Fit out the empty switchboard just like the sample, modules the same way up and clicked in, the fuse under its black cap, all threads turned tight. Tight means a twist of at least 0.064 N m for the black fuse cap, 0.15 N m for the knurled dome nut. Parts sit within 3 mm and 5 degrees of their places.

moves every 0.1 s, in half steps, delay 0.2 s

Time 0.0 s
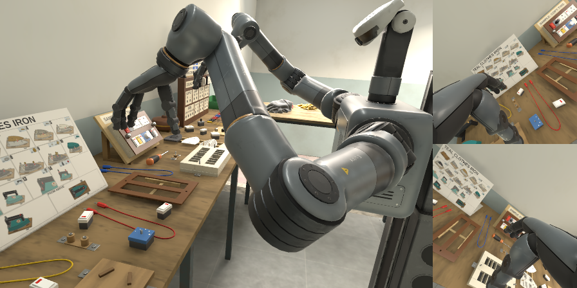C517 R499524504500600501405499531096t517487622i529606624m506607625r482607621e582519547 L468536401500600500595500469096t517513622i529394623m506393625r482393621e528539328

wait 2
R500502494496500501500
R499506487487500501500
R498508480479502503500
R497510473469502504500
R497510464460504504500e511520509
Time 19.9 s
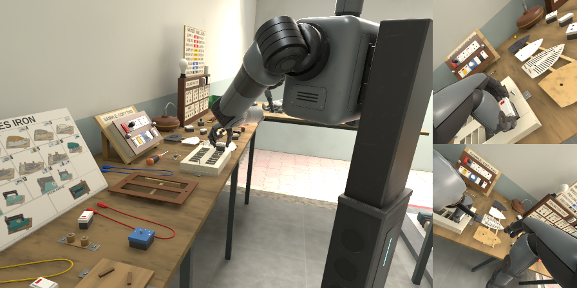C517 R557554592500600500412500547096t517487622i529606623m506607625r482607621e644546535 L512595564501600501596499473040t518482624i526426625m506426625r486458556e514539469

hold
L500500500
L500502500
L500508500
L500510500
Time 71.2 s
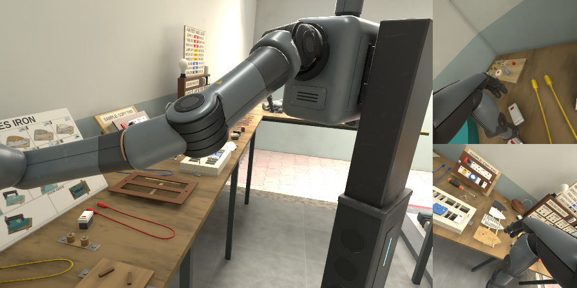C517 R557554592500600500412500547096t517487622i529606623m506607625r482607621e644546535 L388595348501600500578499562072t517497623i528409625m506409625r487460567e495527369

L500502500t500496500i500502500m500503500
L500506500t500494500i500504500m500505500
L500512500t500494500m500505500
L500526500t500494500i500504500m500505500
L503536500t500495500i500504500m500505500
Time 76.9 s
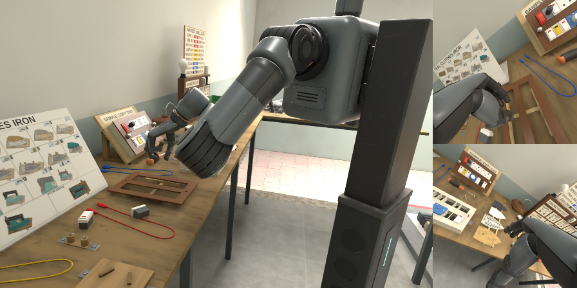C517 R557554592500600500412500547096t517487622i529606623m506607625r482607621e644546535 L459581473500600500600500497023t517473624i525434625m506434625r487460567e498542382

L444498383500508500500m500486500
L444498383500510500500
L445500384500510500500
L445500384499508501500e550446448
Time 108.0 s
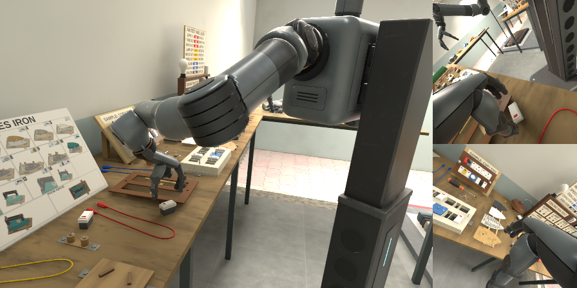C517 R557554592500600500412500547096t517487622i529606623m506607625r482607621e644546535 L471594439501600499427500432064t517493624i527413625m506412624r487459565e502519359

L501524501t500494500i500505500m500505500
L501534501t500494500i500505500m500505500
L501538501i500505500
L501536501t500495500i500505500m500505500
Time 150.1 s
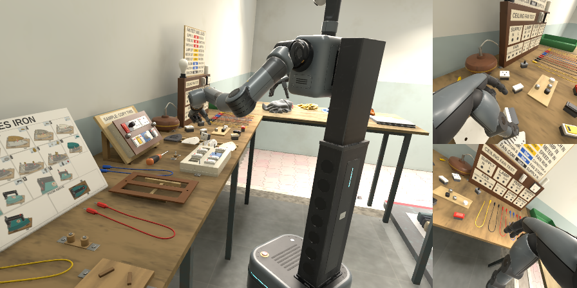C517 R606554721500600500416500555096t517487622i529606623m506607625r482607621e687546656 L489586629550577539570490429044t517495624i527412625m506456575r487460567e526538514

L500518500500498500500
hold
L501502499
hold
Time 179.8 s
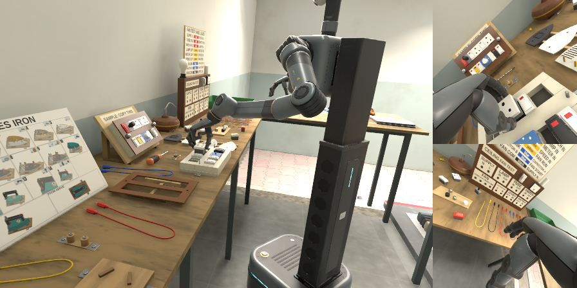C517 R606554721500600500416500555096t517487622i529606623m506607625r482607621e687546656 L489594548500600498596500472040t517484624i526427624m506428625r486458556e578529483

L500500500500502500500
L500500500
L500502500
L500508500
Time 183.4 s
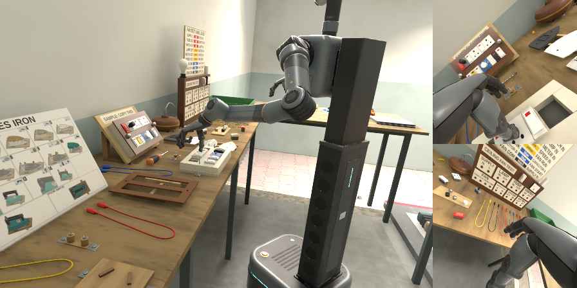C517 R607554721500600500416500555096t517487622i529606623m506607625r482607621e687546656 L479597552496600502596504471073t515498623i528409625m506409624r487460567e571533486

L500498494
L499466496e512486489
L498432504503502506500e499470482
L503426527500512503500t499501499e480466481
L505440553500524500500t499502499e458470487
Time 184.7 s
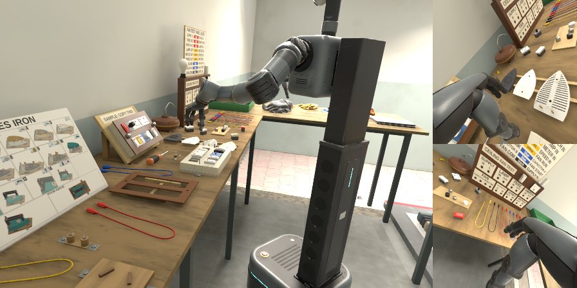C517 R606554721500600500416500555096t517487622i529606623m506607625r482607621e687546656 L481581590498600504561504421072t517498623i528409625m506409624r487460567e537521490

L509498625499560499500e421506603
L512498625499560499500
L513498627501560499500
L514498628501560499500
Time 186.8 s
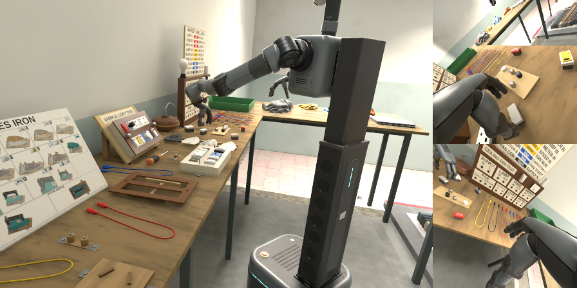C517 R606554721500600500416500555096t517487622i529606623m506607625r482607621e687546656 L489596665500600499443499418067t517495623i527412625m506411624r487460567e511529570

L497534497t500495500i500505500m500505500
L497524497t500496500i500505500m500505500
L499514499t500496500i500505500m500505500
L500506500t500496500i500505500m500505500
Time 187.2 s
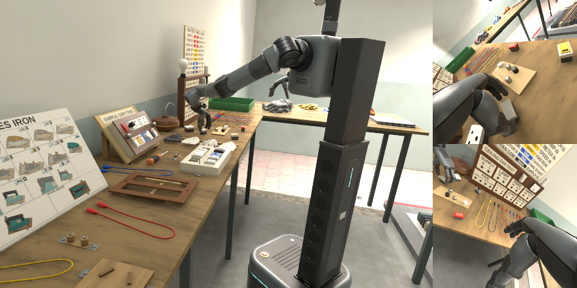C517 R606554721500600500416500555096t517487622i529606623m506607625r482607621e687546656 L488603665500600500443500418055t517489623i527418625m506417625r487460567e513531573

Lt500496500i500505500m500505500
Lt500496500i500505500m500505500
Lt500496500i500505500m500505500
Lt500501500i500501500m500501500
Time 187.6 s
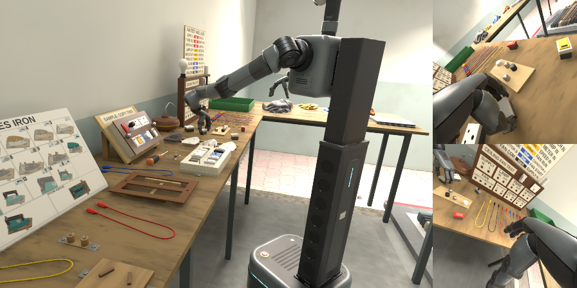C517 R606554721500600500416500555096t517487622i529606623m506607625r482607621e687546656 L488605665500600500443500418044t517484623i526423625m506423625r487460567e514531574

Lt501493499i500502499m500502499r500500499
Lt501485498i500505499m500505498r500500497
L500498500t501480497i499508499m500508498
L500486500t501482497m500508498r500500497
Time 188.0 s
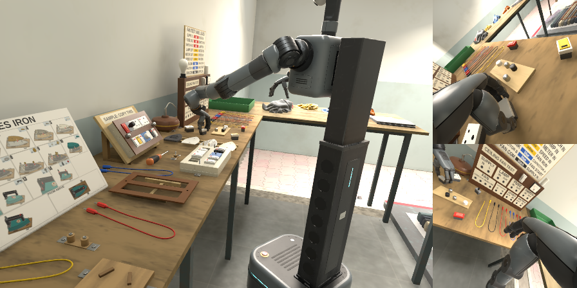C517 R606554721500600500416500555096t517487622i529606623m506607625r482607621e687546656 L488605665500600500443500418042t517484623i526425624m506425625r487460566e514531574

L500470500t501482497i499511499m500510498r500500497
L500446497i499511498r500500497
L500426494r500500497
L499418482501506499500r500500497
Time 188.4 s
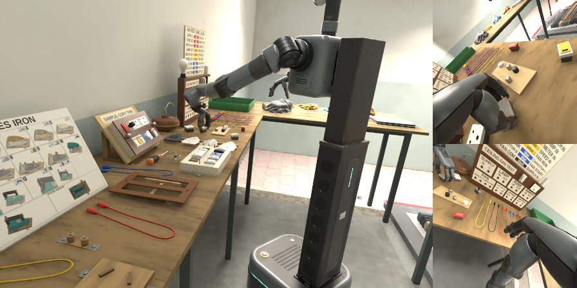C517 R606554721500600500416500555096t517487622i529606623m506607625r482607621e687546656 L488601665500600500443500418040t516482623i526426625m506425625r487460562e513531572

L500422462500514497500
L498442436499524499500t502482496i499508498r500499498e475474447
L498464415499532499500
L501482401499536499500
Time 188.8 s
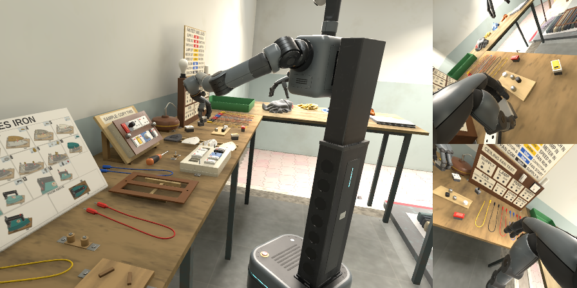C517 R607554721500600500416500555096t517487622i529606623m506607625r482607621e687546656 L488584659500600501437501422038t516482624i526427625m506426625r487460559e508527563

L506494394500538497500r500499499
L507502390500538497500
L510502387499538499500
L516502385499538499500r500499499
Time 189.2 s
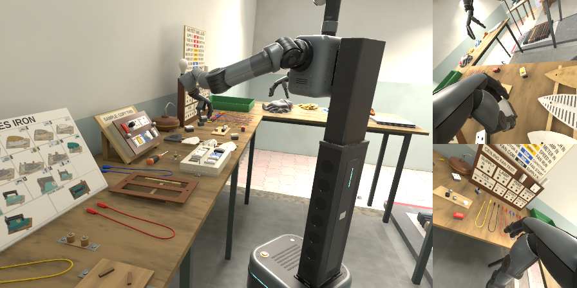C517 R606554721500600500416500555096t517487622i529606623m506607625r482607621e687546656 L489580637500600501419501442038t517481623i526427624m506426625r487459558e505523548

L519502382499538499500
L522502379499538499500e508460420
L525500376499538499500
L529500372499538499500
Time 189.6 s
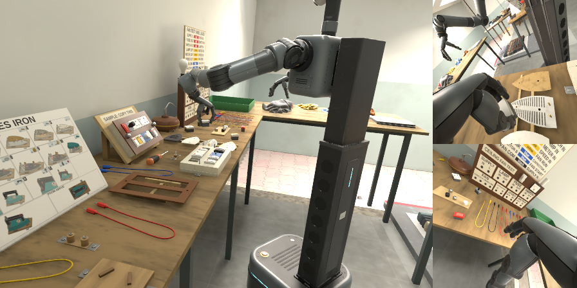C517 R606554721500600500416500555096t517487622i529606623m506607625r482607621e687546656 L492580611500600501405500467038t517481623i526427624m506426625r486457557e506519531

L532502370499538499500
L535502367499538499500
L538502367499538499500e522394447
L539512371499536499500e520380471
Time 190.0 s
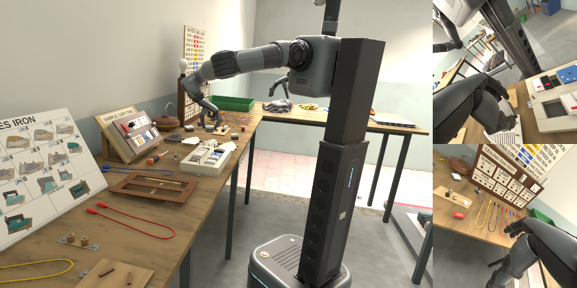C517 R606554721500600500416500555096t517487622i529606623m506607625r482607621e687546656 L499581583500600500400500495038t517481623i526427624m506426625r486457557e509506513

L539524383499532499500
L532536411499524499500
L521542443499516499500
L507536472
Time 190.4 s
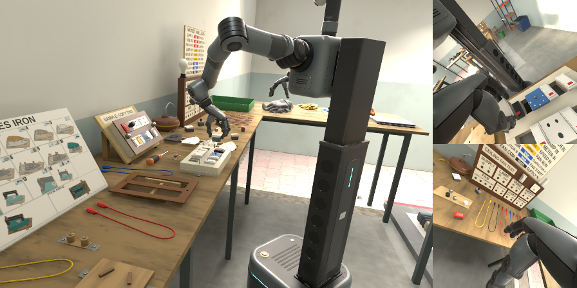C517 R607554721500600500416500555096t517487622i529606623m506607625r482607621e687546656 L508584556500600500402500520038t517481623i526427624m506426625r486457557e514481506

L502524490t501485497i500507499m500508497
Lt500487498i500506499m500507498
Lt500488498
L501500501
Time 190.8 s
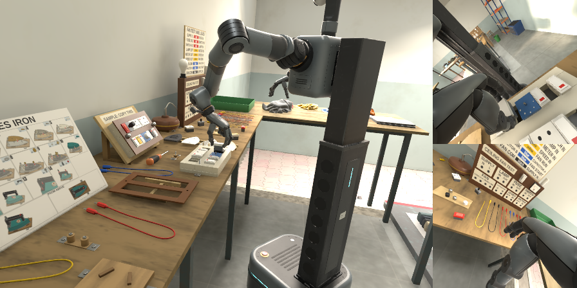C517 R606554721500600500416500555096t517487622i529606623m506607625r482607621e687546656 L510591551501600500403501525038t517481623i526427624m506426625r486457557e514482504

hold
hold
L499502499501504499500
L497506497503506497500
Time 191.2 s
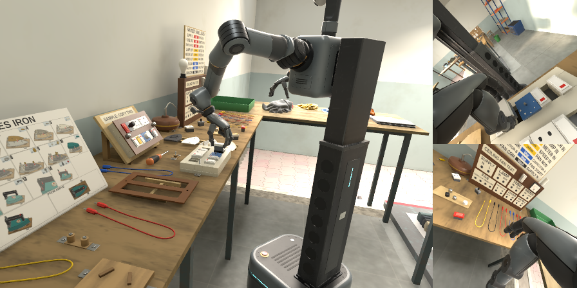C517 R607554721500600500416500555096t517487622i529606623m506607625r482607621e687546656 L510591551501600500403501525039t517482623i526427624m506426624r486457557e515483504

L494512497506510497500
L496516496507512496500
L499514496507510496500
L499510499504506499500
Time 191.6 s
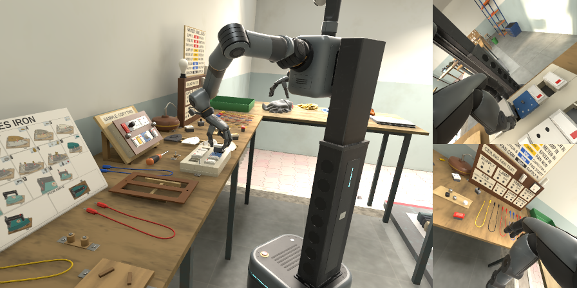C517 R607554721500600500416500555096t517487622i529606623m506607625r482607621e687546656 L509593551503600503405502531039t517482623i526427624m506426624r486457557e515486503

L499504499501504499500
hold
hold
L501500501503498500500
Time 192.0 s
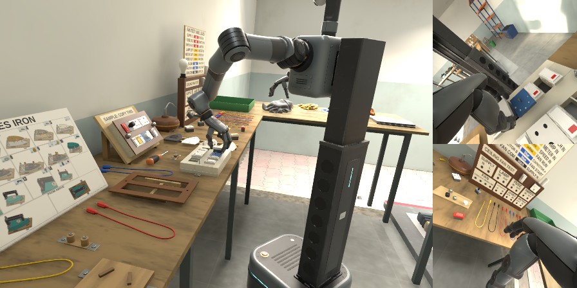C517 R606554721500600500416500555096t517487622i529606623m506607625r482607621e687546656 L509595550505600506406503535039t517482623i526427624m506426624r486457557e515489502

L500498500504498502500
L500498500
hold
L500502500
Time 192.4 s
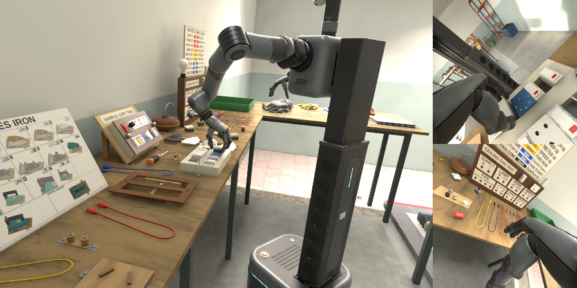C517 R606554721500600500416500555096t517487622i529606623m506607625r482607621e687546656 L509595550504600508406502534039t517482623i526427624m506426624r486457557e515488502

hold
L500506500
L500510500
L501510499
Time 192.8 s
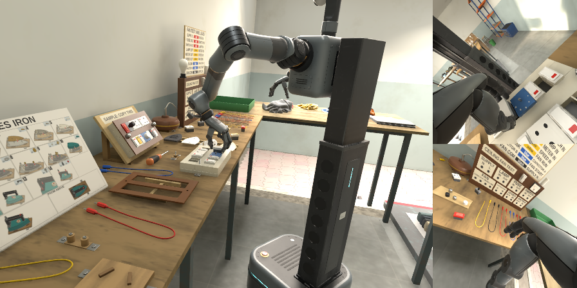C517 R606554721500600500416500555096t517487622i529606623m506607625r482607621e687546656 L509595550504600507406501534039t517482623i526427624m506426624r486457557e515488502

L501510501t501485497
L501508501t501483497i500507499m500508498
L501506501501500499500t501481497i500508499m500509498
hold
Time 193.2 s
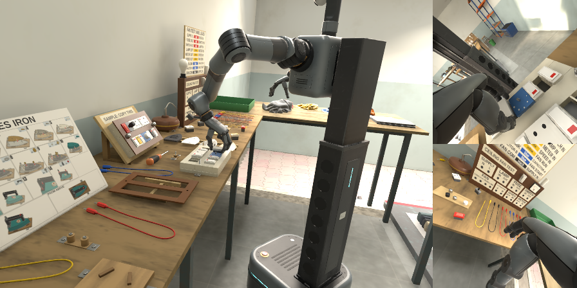C517 R607554721500600500416500555096t517487622i529606623m506607625r482607621e687546656 L509596550504600507406501534039t517482623i526427624m506426624r486457557e516490502

hold
L503502503
L501500504
L503494503
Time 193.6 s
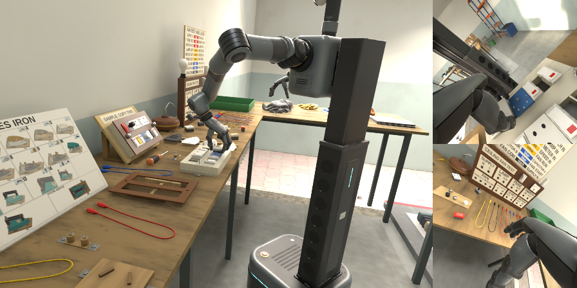C517 R607554721500600500416500555096t517487622i529606623m506607625r482607621e687546656 L509596550505600508406502535038t517481623i526427625m506426624r486457557e516490502

L503488503
L501488501t501485497i500507499m500508498
L500490500t500488498i500506499m500507498
L500494500
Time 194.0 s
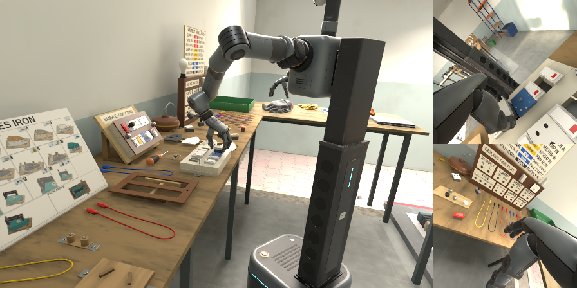C517 R606554721500600500416500555096t517487622i529606623m506607625r482607621e687546656 L509595550505600508406502535038t517481624i526427625m506425625r486457557e515488502

hold
hold
L500502500499500501500
L500506500497500500500
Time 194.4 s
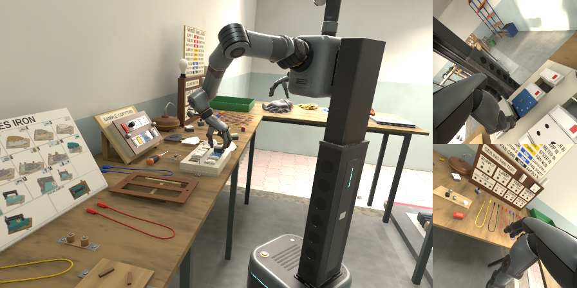C517 R607554721500600500416500555096t517487622i529606623m506607625r482607621e687546656 L509594550505600508406502535039t517481624i526427625m506425625r486457557e515486503

L500506500497502500500
L500506500
hold
hold
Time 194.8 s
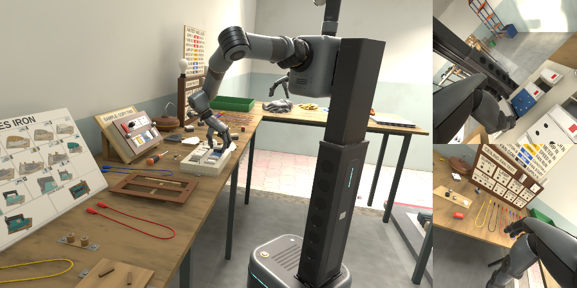C517 R606554721500600500416500555096t517487622i529606623m506607625r482607621e687546656 L509595550505600506407502535039t517481624i526427625m506425625r486457557e515488502

L500500500
L500502500
L500508500
L500512500
L500510500
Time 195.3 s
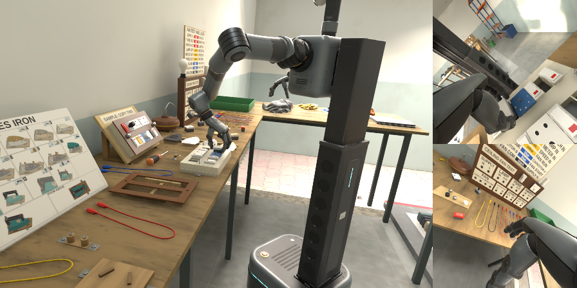C517 R607554721500600500416500555096t517487622i529606623m506607625r482607621e687546656 L509595550505600506406502535039t517481624i526427625m506425625r486457557e515489502

Lt501486497i500507499m500508498
L501508501t501484497m500509498
L501508501t501482496i500508498
hold
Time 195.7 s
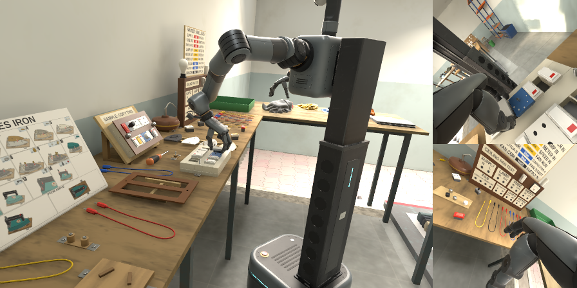C517 R607554721500600500416500555096t517487622i529606623m506607625r482607621e687546656 L509596550504600506407502536039t517481623i526427625m506426624r486457557e516491502

hold
L503504503
L503500503
L501494501
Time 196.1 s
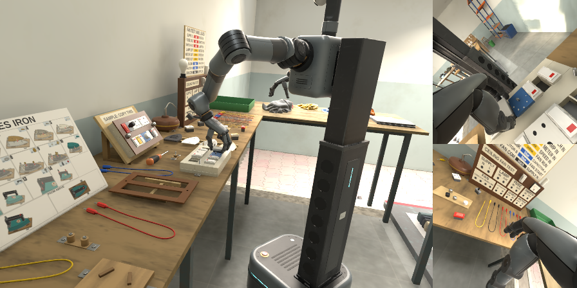C517 R607554721500600500416500555096t517487622i529606623m506607625r482607621e687546656 L509596550504600506407502536038t517481623i526427624m506426624r486457557e516491502

L501488501
L501486501t501485497i500507499m500508498
L500490500t501488498i500505499m500507498
L501494499
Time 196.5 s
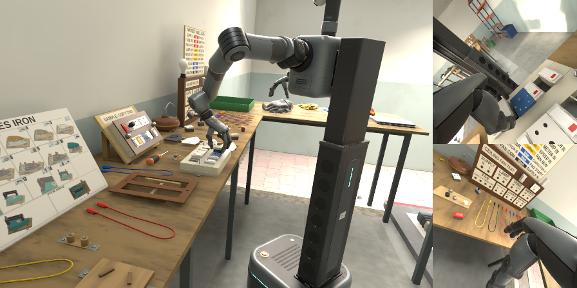C517 R606554721500600500416500555096t517487622i529606623m506607625r482607621e687546656 L509595550504600506407502536038t517481623i526427624m506425624r486457557e515489502

L500498500
Lt500488498
hold
L500500500499500501500
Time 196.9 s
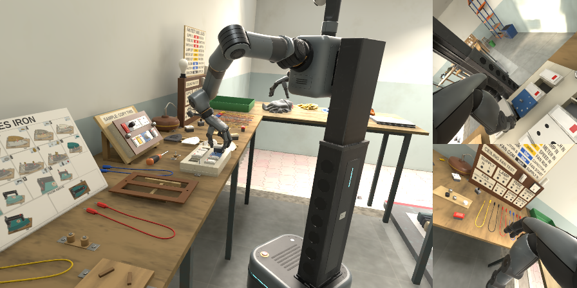C517 R607554721500600500416500555096t517487622i529606623m506607625r482607621e687546656 L509594550505600506407502535039t517481623i526427624m506425624r486457557e515487503

L500502500496500501500
L500506500496502501500
L500508500496502501500
L501508501496500501500
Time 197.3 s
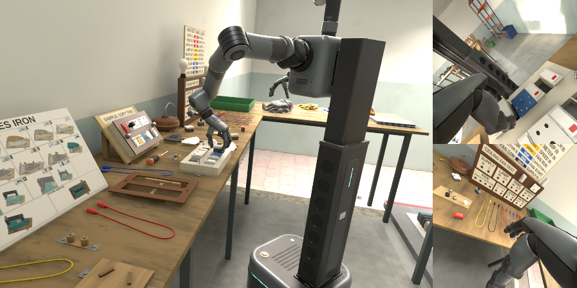C517 R607554721500600500416500555096t517487622i529606623m506607625r482607621e687546656 L509594550504600504407502536039t517481623i526427624m506425624r486457557e515488503

hold
L500500500499500501500
L500500500
L500502500
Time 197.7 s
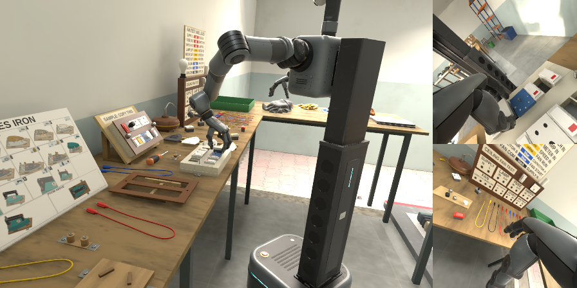C517 R606554721500600500416500555096t517487622i529606623m506607625r482607621e687546656 L509595550503600502407502536039t517481623i526427624m506425624r486457557e515491502

L500508500
L500510500
L500510500
L500506500
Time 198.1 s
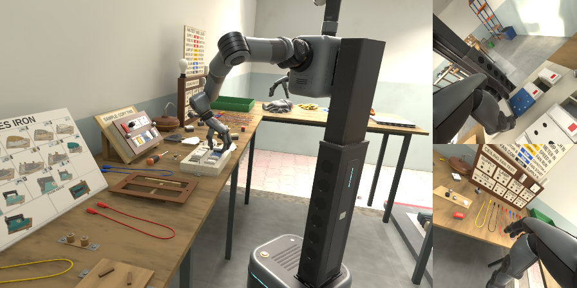C517 R606554721500600500416500555096t517487622i529606623m506607625r482607621e687546656 L509596550503600502407502536039t517481623i526427624m506425624r486457557e515492502

hold
L500502500t501486497i500506499m500508498
Lt500488498m500507498
Lt500487498
L501502501t500490499i500505500m500506499
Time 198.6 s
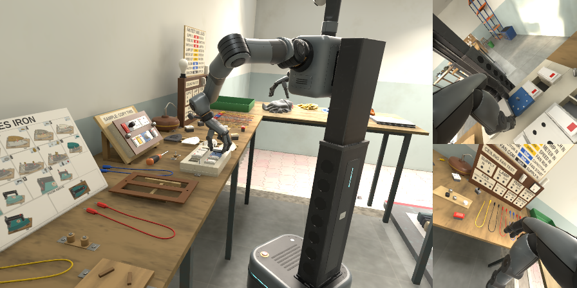C517 R607554721500600500416500555096t517487622i529606623m506607625r482607621e687546656 L509597550503600502407502536039t517481623i526427624m506425624r486457557e515494502

L501506501t500496500i500502500m500502500
L500510500t500501500i500499500m500499500
L500512500i500499500m500499500
L500514500t500502500i500498500m500498500
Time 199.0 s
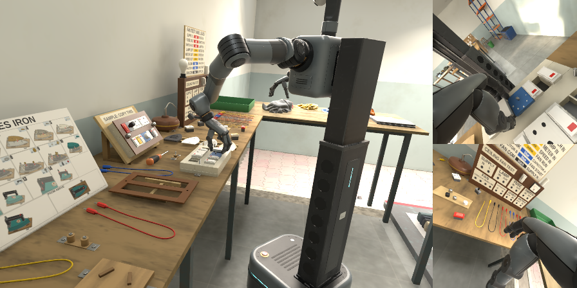C517 R607554721500600500416500555096t517487622i529606623m506607625r482607621e687546656 L509598550503600502407502536039t517482623i526427625m506425625r486457557e515494502

L500510500t500502500i500497500m500497500
L497500500t500505500i501495500m500494500r500501502
L500486500t500513500i501488500m500489500r500501505
L503474500t500514500i502483500m500488500r500501505
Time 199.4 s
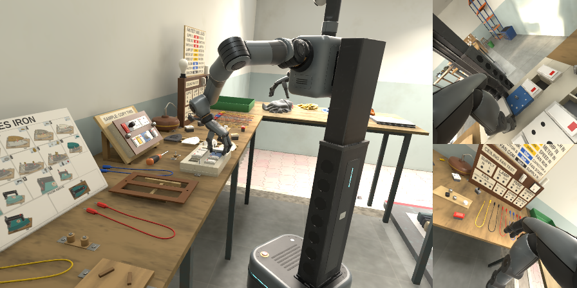C517 R607554721500600500416500555096t517487622i529606623m506607625r482607621e687546656 L509599550503600502407502536044t517483623i526423624m506423625r486457557e516496502

L509472498499500499500t500510500i501489500r500501505
L517476495497500497500t500504500i500496500m500495500r500501505
L533484491496500496500r500501505
L540494488494500497500
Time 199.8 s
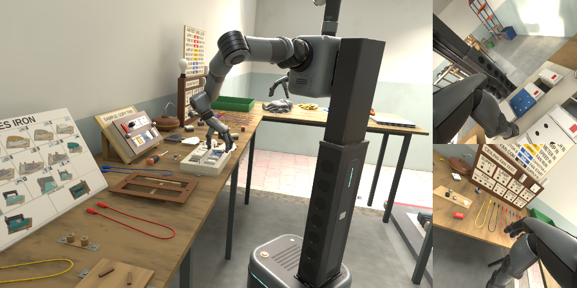C517 R606554721500600500416500555096t517487622i529606623m506607625r482607621e687546656 L510595550503600501407502536071t517497623i528408625m506411625r487459562e515490502

L536500489494500497500i500501500
L526502493
L513510496
L504520499499500499500
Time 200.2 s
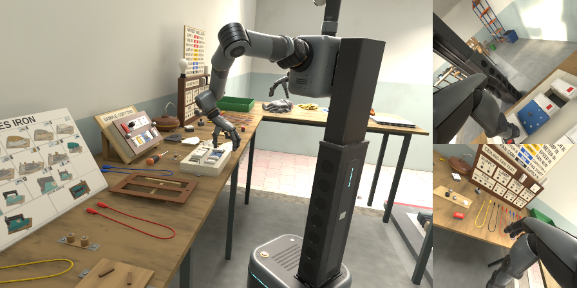C517 R607554721500600500416500555096t517487622i529606623m506607625r482607621e687546656 L517593548506600498407506536072t516498623i528409625m506409625r487460567e515485503

L501528499
L500536497
L499540496t500497501
L495542494499500490500t498497501
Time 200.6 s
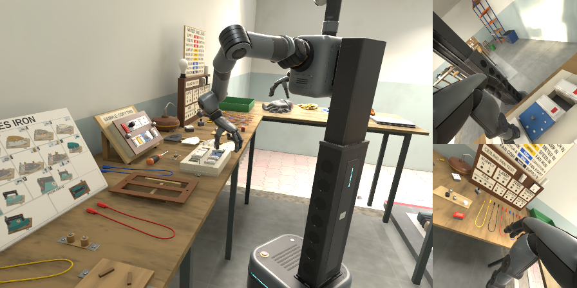C517 R607554721500600500416500555096t517487622i529606623m506607625r482607621e687546656 L519594548504600497407505536074t517499623i528409625m506409625r487460567e516487502

Lt496495501
L489506500499500496500t495494501
L490506501499500499500t495494501
Lt496496500
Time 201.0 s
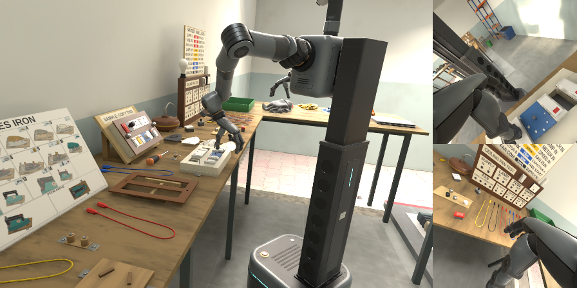C517 R608554721499600500416499555096t517487622i529606623m506607625r482607621e687546656 L520595548499600499407499536075t520501623i528409625m506409625r487460567e516486502

R501500501 Lt496498500
Lt496499500
L499504499
L499502499t496499500
